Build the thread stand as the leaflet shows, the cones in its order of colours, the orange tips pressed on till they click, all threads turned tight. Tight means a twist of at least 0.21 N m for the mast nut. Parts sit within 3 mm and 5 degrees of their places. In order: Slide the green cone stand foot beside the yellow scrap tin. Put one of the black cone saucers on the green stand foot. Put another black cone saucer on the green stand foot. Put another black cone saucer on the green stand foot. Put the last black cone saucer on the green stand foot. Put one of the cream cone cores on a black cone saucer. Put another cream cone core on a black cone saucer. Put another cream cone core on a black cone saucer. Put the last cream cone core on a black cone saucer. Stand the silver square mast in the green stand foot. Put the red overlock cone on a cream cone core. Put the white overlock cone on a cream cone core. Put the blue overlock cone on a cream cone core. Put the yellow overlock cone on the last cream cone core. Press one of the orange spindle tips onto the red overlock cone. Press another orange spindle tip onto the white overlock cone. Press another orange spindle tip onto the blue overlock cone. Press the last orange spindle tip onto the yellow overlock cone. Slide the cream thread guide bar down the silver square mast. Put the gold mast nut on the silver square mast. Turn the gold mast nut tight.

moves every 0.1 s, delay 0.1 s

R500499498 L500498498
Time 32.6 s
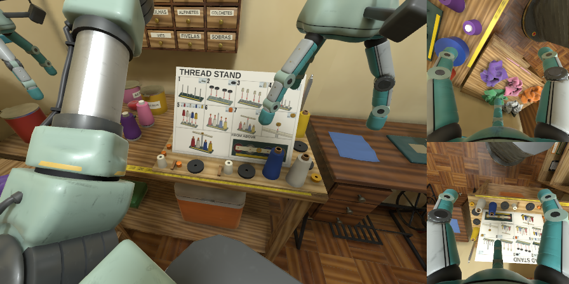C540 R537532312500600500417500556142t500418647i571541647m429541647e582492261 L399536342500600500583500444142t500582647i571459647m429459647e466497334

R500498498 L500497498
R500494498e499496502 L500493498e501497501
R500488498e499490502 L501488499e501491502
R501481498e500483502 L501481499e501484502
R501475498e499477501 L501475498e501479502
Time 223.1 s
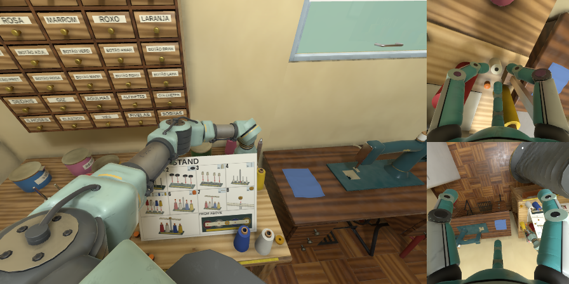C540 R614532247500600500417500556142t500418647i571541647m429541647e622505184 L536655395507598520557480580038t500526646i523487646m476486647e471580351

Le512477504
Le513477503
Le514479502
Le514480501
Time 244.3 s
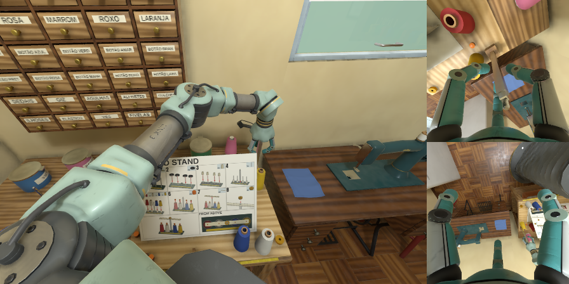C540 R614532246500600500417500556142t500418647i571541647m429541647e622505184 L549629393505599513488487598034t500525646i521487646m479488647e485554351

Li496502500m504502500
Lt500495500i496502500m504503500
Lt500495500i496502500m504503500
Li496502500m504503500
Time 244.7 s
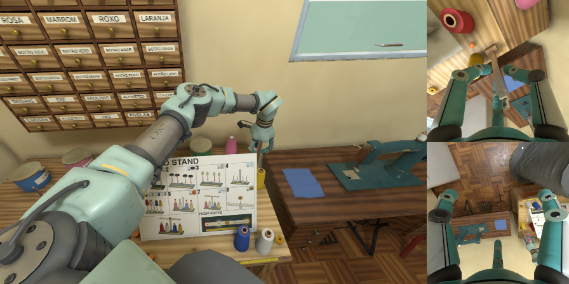C540 R614532246500600500417500556142t500418647i571541647m429541647e621505184 L549629392505599513488487598024t500520646i518490646m483490647e485554351

Lt500495500i496502500m505502500
Lt500495500i496502500m505502500
Li496502500m505502500
Lt500498499i497502498m504502498
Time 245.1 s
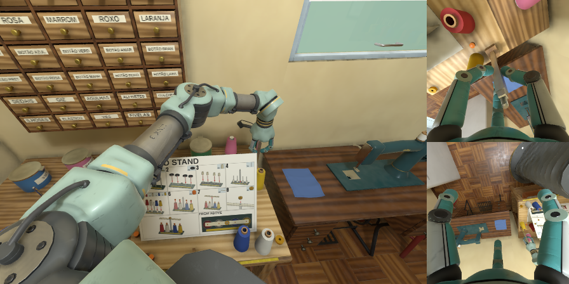C540 R614532246500600500417500556142t500418647i571541647m429541647e621505184 L549629392505599513488487598014t500514647i514492647m487492647e485554351

Lt500493496i489507494m512507493
Lt500487492i482511488m519511487
Lt500485491i480511487m520511486
hold
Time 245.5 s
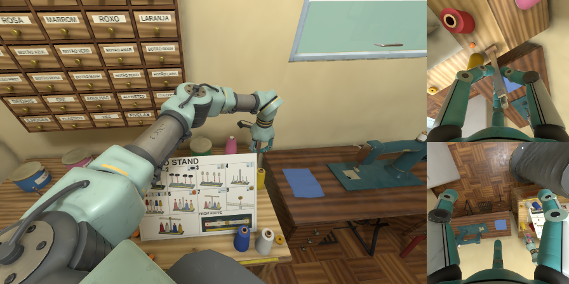C540 R614532246500600500417500556142t500418647i571541647m429541647e621505184 L549630392504599513488487599011t500513646i513493646m488494646e485554351

Lt500487493
Li480508488
hold
hold
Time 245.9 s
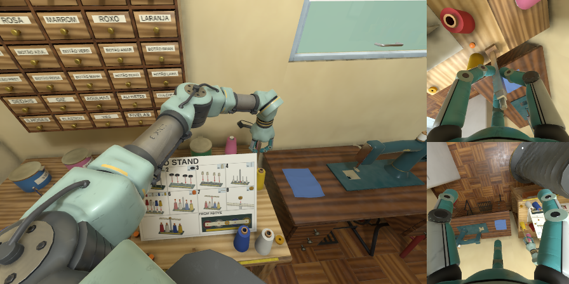C540 R614532246500600500417500556142t500418647i571541647m429541647e621505184 L549630392504599513488487599010t500511645i513494645m489494646e485554351

L498484499
L498470499
L497451499
L494439498
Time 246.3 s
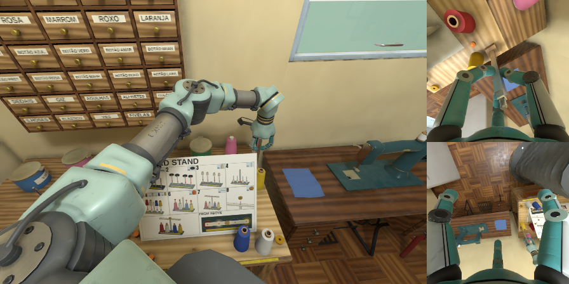C540 R614532246500600500417500556142t500418647i571541647m429541647e621505183 L549624392505599513488487598010t500511645i513494645m489494646e485552351

L486433496
L475433494
L459443491
L445454488499499500500i480507488
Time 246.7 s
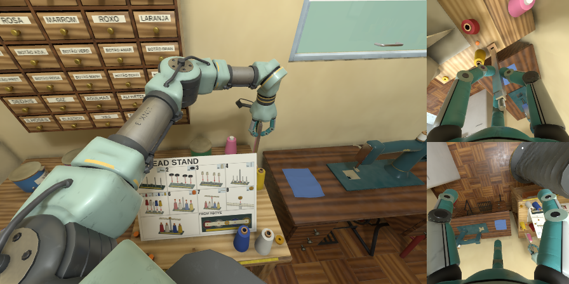C540 R614532246500600500417500556142t500418647i571541647m429541647e621505184 L542601391505599514488487598010t500511645i513494645m489494646e476536352

L434469486
L429481485499498500500
L426489485
L426493484500498500500
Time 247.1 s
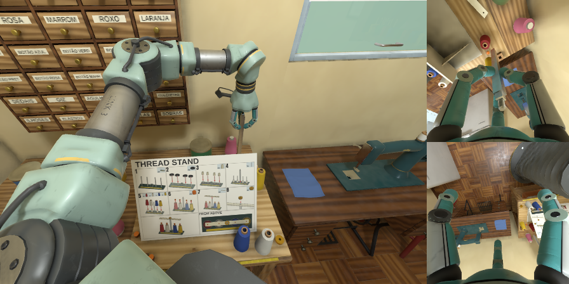C540 R614532246500600500417500556142t500418647i571541647m429541647e622505184 L524594387505599513487487598009t500511645i512493645m488495646e459531352

L426494484
L426494483500498500500m521509487
L426494483e433502480
L426494483499498501500
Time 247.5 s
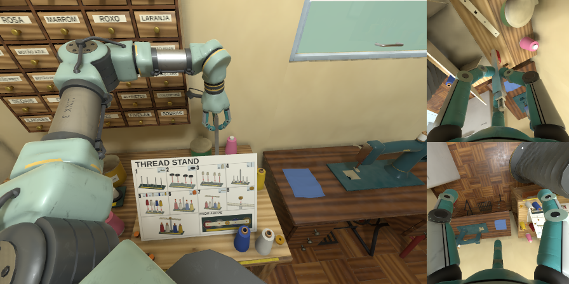C540 R614532247500600500417500556142t500418647i571541647m429541647e622505184 L500592383505599514485487598009t500511645i512493645m488495646e434530349

L427494483
L427494484499498501500
L427494484
L426494484i480507488m521508487
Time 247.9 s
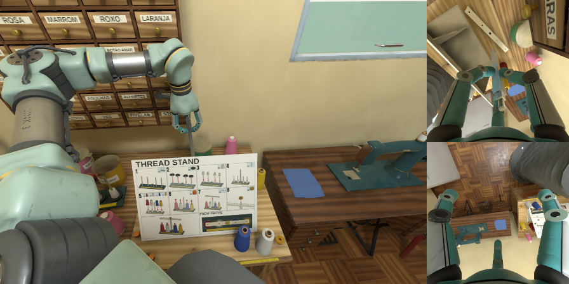C540 R614532247500600500417500556142t500418647i571541647m429541647e622505184 L476591378504599514483487598009t500511645i512493645m488495646e413533340

L426494484500499500500
L426494483500498500500
L427494483
L428494483
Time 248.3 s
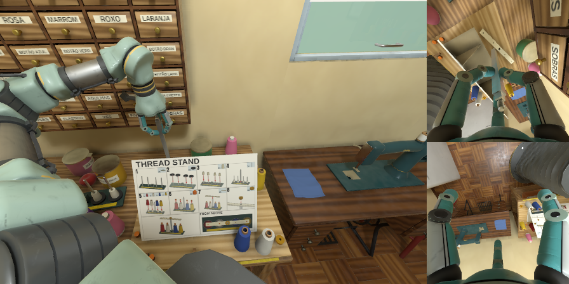C540 R614532247500600500417500556142t500418647i571541647m429541647e622505184 L452589373505599514482487597009t500510645i512493645m488494646e394544328

L428494484499498501500t500489494m522508486
L428494484e475538465
L427494483499498501500e476525462
L426494483500498501500e476512459
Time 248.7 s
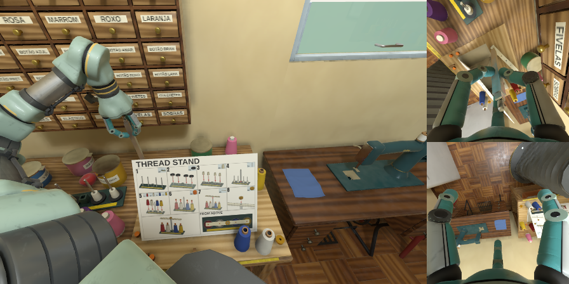C540 R615532247500600500417500556142t500418647i571541647m429541647e623505184 L429588368505599514480488597009t500510645i512493645m488494646e383559316

L425493483500498501500e476502456
L425492483500498501500m523507486e478492457
L426491483e480485457
L426492483500498502500e482480457
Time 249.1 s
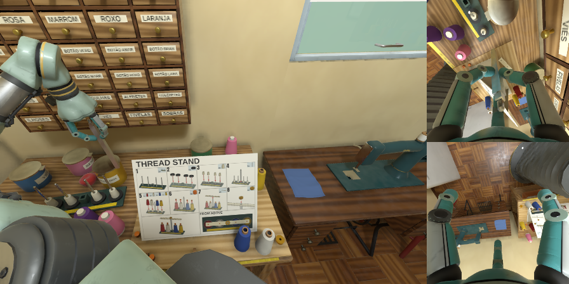C540 R615532247500600500417500556142t500418647i571541647m429541647e623505184 L405587363505599513478488597009t500510645i512492645m488494646e376562302

L427494484e485477460
Re501500501 L428498484500498501500e488477462
L431510485e491486467
L437525485501498501500
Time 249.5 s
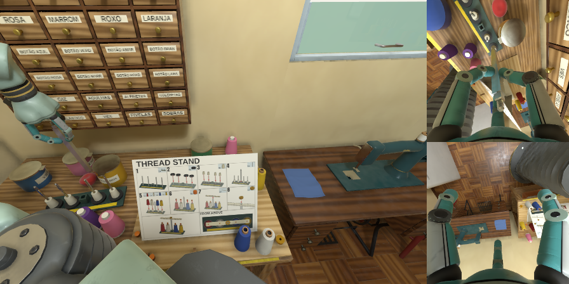C540 R615532247500600500417500556142t500418647i571541647m429541647e623505185 L381586358504599513476488596009t500510645i512492645m489494646e370556288

L451542488
L466555491
L481560494t500490495i479508488e500533489
L492559497500500500500
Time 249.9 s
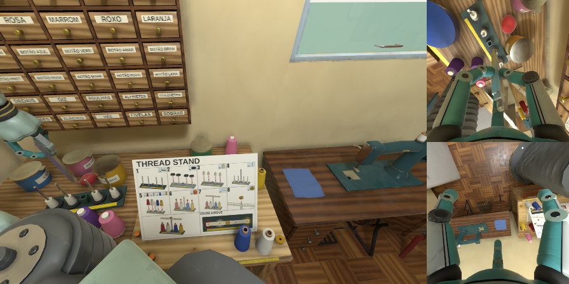C540 R615532247500600500417500556142t500418647i571541647m429541647e623505185 L365600355503599514475488596009t500510645i512492645m489494646e369558280

L498548498
L501536498
L501521498
hold
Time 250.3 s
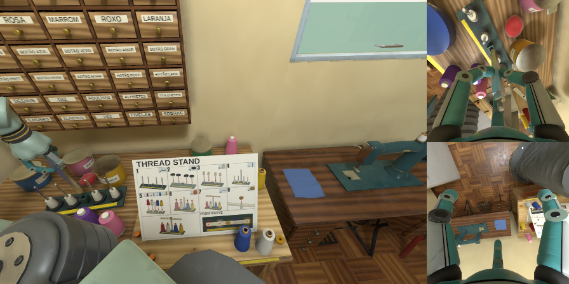C540 R615532247500600500417500556142t500418647i571541647m429541647e623505185 L364616355503599513475488596009t500510645i512492646m489494646e369567278

hold
hold
Lt500491495i478508487m523507486
hold
hold
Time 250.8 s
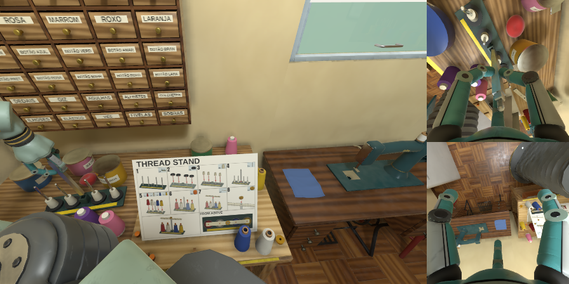C540 R615532247500600500417500556142t500418647i571541647m429541647e623505185 L364618355503599513475488596009t500510645i512492646m489494646e369569277

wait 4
L502497498
hold
hold
L501498498
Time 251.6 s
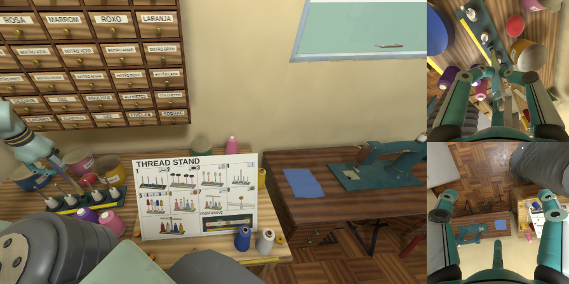C540 R615532247500600500417500556142t500418647i571541647m429541647e623505185 L365618355503599513475488596009t500510645i512492646m489494646e369569277

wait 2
L501499498
L500501497
L500503496500501500500
L499504495t500492496i478507487m524506486
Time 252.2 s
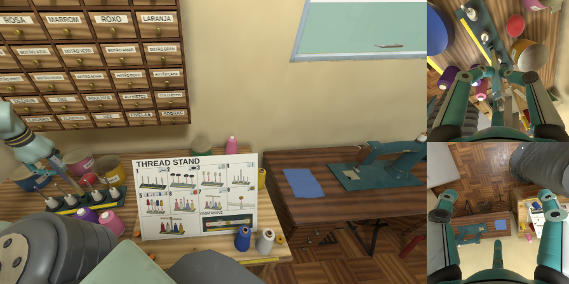C540 R615532247500600500417500556142t500418647i571541647m429541647e623505185 L365619354503599513475488596009t500510645i512492646m489494646e369569277

L499504496
L500505496500501500500
L500505498
L500506498
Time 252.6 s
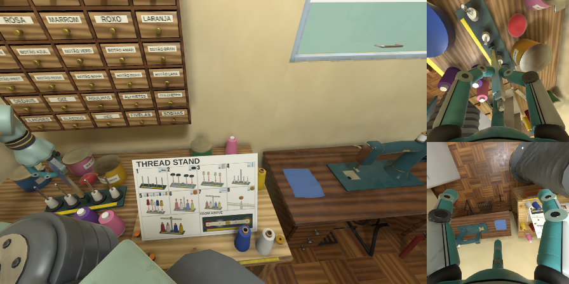C540 R615532247500600500417500556142t500418647i571541647m429541647e623505185 L364621353503599513476488596010t500510645i512492646m489493646e369569276

L501505499
L502505500499500501500
L502504501498500502500
L503504502498500502500e501501508
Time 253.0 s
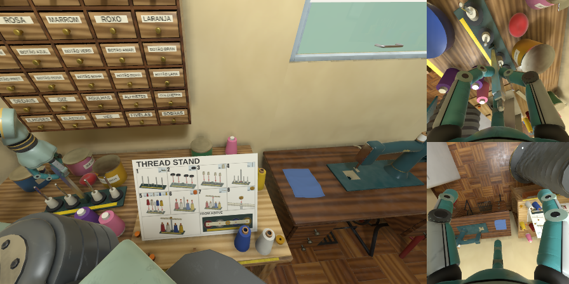C540 R615532247500600500417500556142t500418647i571541647m429541647e623505185 L365623354503599512477489597010t500510645i512492646m489493646e370570277

L503504502498500502500e502504508
L502505501e502505506
L501505500499500501500
L500505499
